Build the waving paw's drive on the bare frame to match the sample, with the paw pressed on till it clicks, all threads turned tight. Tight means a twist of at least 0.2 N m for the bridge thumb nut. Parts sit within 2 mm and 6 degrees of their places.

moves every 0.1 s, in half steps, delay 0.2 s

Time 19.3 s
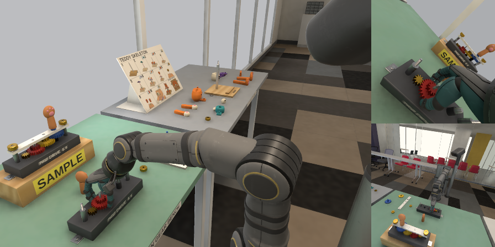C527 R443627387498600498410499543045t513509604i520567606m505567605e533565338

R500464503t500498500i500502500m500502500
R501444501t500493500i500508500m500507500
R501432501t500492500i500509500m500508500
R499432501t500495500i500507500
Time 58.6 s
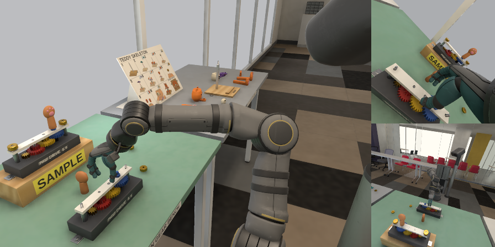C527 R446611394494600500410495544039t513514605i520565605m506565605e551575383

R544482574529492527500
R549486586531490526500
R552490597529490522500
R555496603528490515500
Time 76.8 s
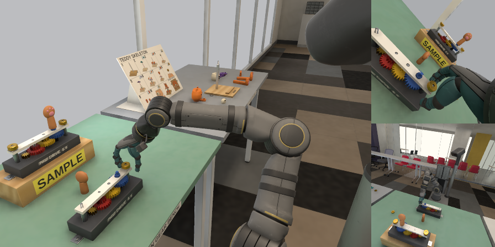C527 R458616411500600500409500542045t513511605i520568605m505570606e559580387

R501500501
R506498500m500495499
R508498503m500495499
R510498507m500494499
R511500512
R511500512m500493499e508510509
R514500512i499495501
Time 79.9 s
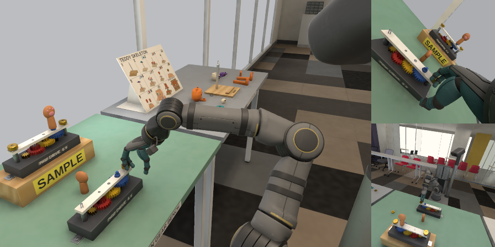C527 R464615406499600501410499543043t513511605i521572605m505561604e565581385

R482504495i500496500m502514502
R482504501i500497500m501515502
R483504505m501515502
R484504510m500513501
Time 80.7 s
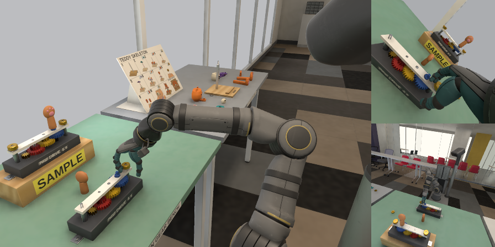C527 R459616405500600500409500542049t513511605i520568605m508577606e561579386

R495500515m497494500
R498500516m498493499
R501500516m498493499
R504500516m499492499
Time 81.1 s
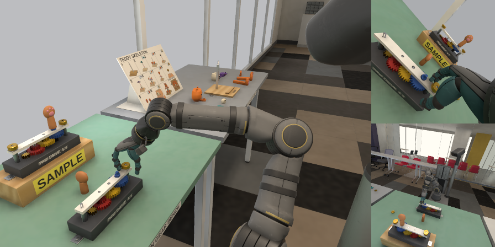C527 R458616408500600500409500542048t513511605i520568605m506575606e560579386

R505500517m499492499
R505500517m499490499
R507500516m499490499
R510500513m499490499
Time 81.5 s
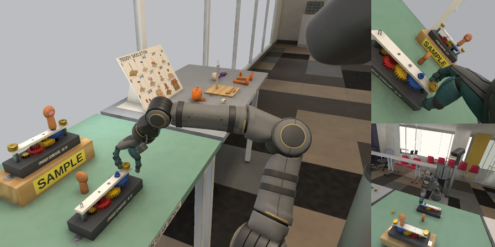C527 R458616410500600500409500542047t513511605i520568605m505573606e560580387

R512500513
R514500512i499496500
R513500510500500500500i498494500
R514500509i498492500m501498499
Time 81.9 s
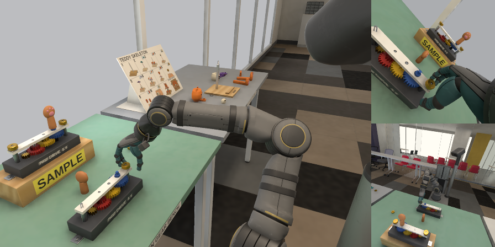C527 R459616413500600500409499542046t513511605i521573605m504565605e561581387

R515500507i498490500m501503500
R517500506i499488500m501505501
R517500503i499487499
R517500497i500486499
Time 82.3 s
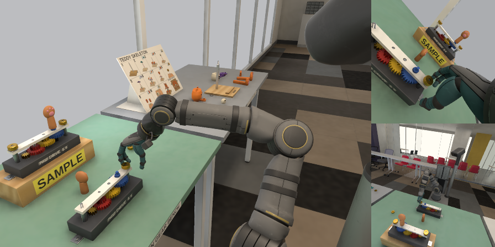C527 R461616414499600500409499542045t513511605i520574605m505564604e562582388

R516500493i500487499m500501500
R513498488i501489499
R509498486i501495499
R507500485i502498500
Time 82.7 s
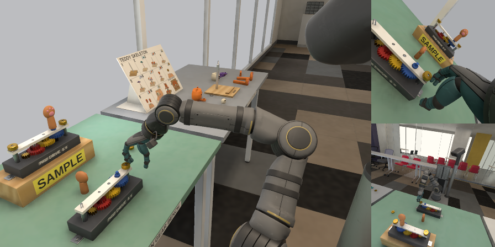C527 R464616415499600501410499543042t513511605i518563605m505567605e565582387

R506500486i501503501
R503500486i501507501
R500500486i501508501
R497502486i501508500
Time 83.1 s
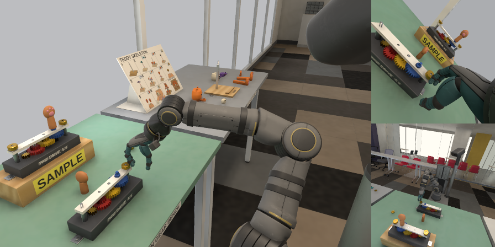C527 R466616412499600500409499542040t513511605i519561605m505567605e566582386

R495502486i501508500
R493502484i501508500
R492500486i501508500
R490500487i501508500
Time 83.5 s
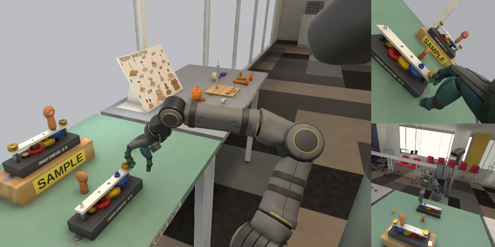C527 R466616410499600500409499542042t513511605i519564605m505567605e567582385

R489502486i501508500
R486502486i501507500m501503500
R485502487
R483502488m502506501
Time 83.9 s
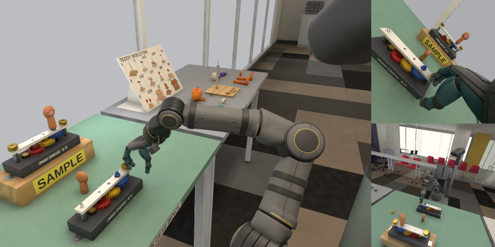C527 R465615408499600500410499543042t513511605i520568605m504564604e566581385

R483502488m502508502
R482504490i500498500m503510502
R482504493i500495501m503512503
R480504497m503513503
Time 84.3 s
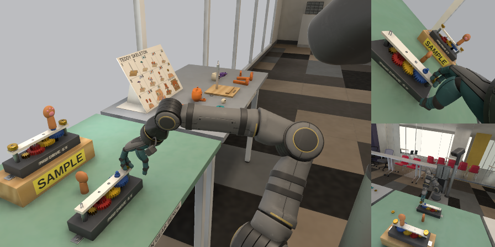C527 R464615406499600501410499543043t513511605i521573605m504561604e565580384

R482504501i499497500m502514503
R480506505m501515503
R481506510m501516502
R487504515m501514501
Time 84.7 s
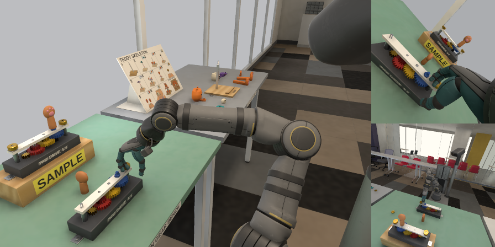C527 R461615404499600501409499542042t513511605i520568606m507564605e562579385

R488502517m500511500
R493500515m499504499
R494500514m497495499
R497500514m497490499
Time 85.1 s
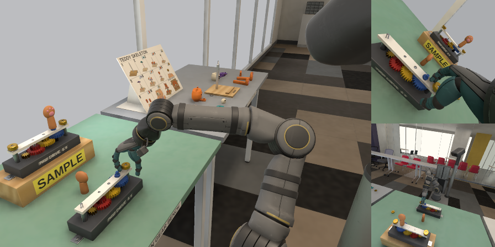C527 R459616407500600500409499542049t513511605i520568605m508578606e560579385

R500500514m498490500
R503500514m499492500
R505500517m499492499
R507500519m498491499
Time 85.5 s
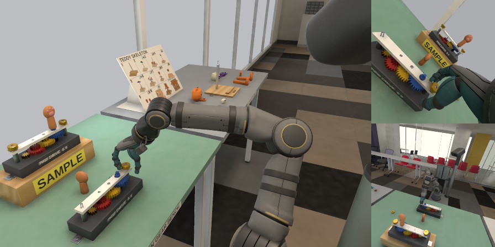C527 R458616409499600500409499542047t513511605i520568605m506573606e560579386

Rm498490498
Ri500499500m498490498
Rm499490498
Rm499489498
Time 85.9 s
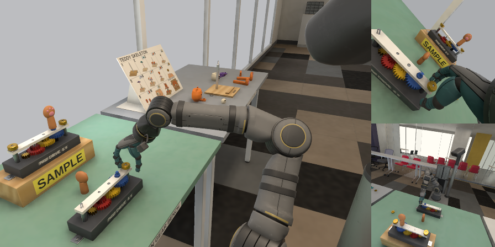C527 R458616411499600500409499542047t513511605i520569605m506571606e560580387

hold
Rt500501500i499499500m500495499
R503500503500494500500t500504500i499500500m500499500
R500500506500482500500
R496500507500470500500t500504500m500499500
R493500507500460500500t500503499i500497500m500497499
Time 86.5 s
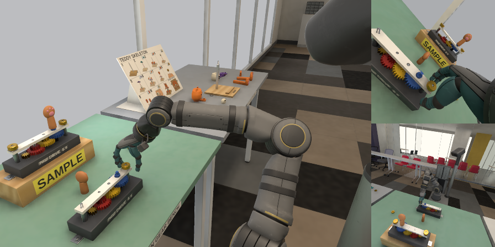C527 R458616411499600500408499540045t513513605i520570605m506572605e560580387

R489500505500456500500t500510498i500494500m500494499
R489500505500452500500t501518496i499489499m500490498
R487502507500452500500t500499500i500499500m500499500
R487502507500454500500i500498500m500497501
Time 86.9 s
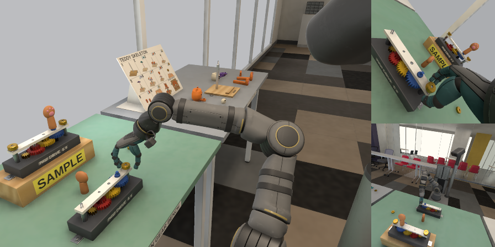C527 R457616412499600500401499515029t513523603i520564605m505565604e558587395

R489500505500460500500t499490502
R491500503499470499500
R494500503499480499500
hold
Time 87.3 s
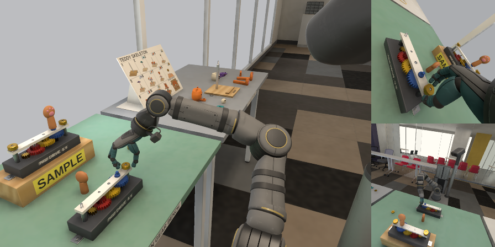C527 R455616413499600500400499490033t513517604i520562605m505563605e554592401

R499500501
hold
hold
Rt500502500m500499500
R499500499t500507499i500498500m500497499
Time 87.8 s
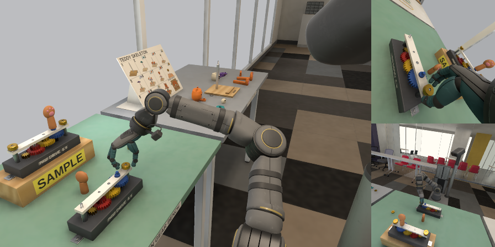C527 R455616413500600500401500486033t513517604i520562605m505563605e553593402

Rt500505500i500496500m500495500
Rt500509500i500491500m500491500
Rt500502500i500496500m500498500
Rt501512497i500496499m500497498
Rt502523491i499493497m499493496
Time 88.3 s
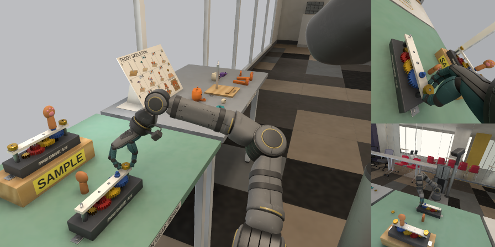C527 R455616413500600500401500486022t513521605i520556605m505556605e553593402

Rt503529487i498489496m499489495
R496498499500504500500t503527488
R496498499501514501500t503529488i498486496m500488496
R496498499501522501500e509488489
R497498500501526501500i499487496
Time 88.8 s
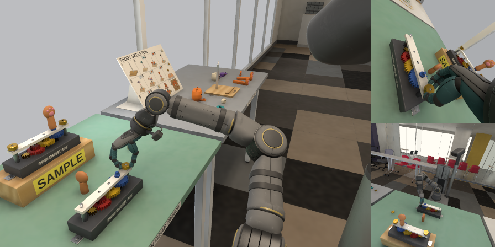C527 R455616413500600500401500487018t513524604i519555604m504555604e553593401

R496500501500528500500t503530487m500488495
R496500501500528500500
R496500501500528500500
R496500501500528500500
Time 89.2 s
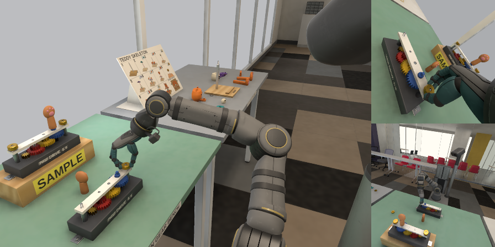C527 R455616413499600500400499500018t511524604i520554605m505555604e555591400

R496500501500528500500t507530487i498489496
R497498503500530500500
R497498503500530500500
R497498503500530500500t510530487
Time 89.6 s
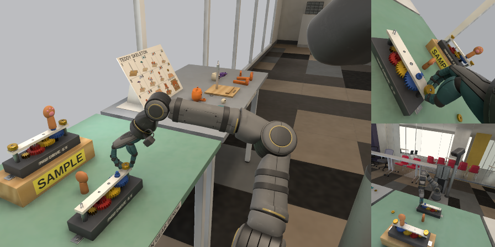C527 R455616413500600500402500518017t508524604i520553604m505555604e556585395

R497500503500528500500
R497500503500528500500
R497500503500524500500
R497500503500518500500
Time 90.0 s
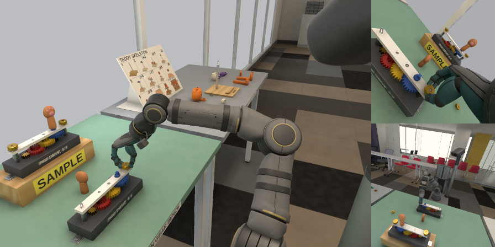C527 R455616413500600500406500533017t509524604i520553604m506555604e556581390

Rt511530487m499487494
hold
hold
hold
